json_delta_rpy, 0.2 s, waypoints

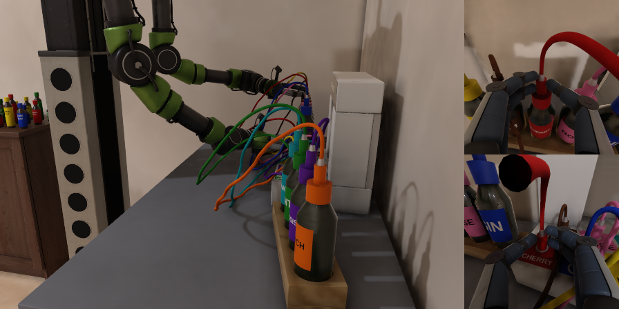R 531 79 96, 96 24 -11, 25 -97 6, 14, tips 0 -16 144, 12 14 146, -12 16 146. L 574 335 223, 99 5 -16, 4 -100 -8, 13, tips 0 15 144, 12 -15 146, -12 -15 146. Base. Camera 483 -1061 396, -13 95 -29, 99 13 0

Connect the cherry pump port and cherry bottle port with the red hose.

{"right": {"position": {"x": -22.1, "y": -6.0, "z": 4.9}, "rotation": {"roll": -0.2, "pitch": 1.1, "yaw": 0.8}, "grip": 0.20, "thumb": {"thumb_x": 0.0, "thumb_y": -5.6, "thumb_z": 1.4}, "index": {"index_x": 0.0, "index_y": 6.4, "index_z": 0.8}, "middle": {"middle_x": 0.0, "middle_y": 3.7, "middle_z": 0.0}}, "left": {"position": {"x": -14.5, "y": -0.9, "z": 2.8}, "rotation": {"roll": 0.1, "pitch": 1.1, "yaw": 0.0}, "grip": 0.20, "thumb": {"thumb_x": 0.0, "thumb_y": 6.2, "thumb_z": 1.4}, "index": {"index_x": 0.0, "index_y": -5.2, "index_z": 0.3}, "middle": {"middle_x": 0.0, "middle_y": -4.6, "middle_z": 0.2}}}
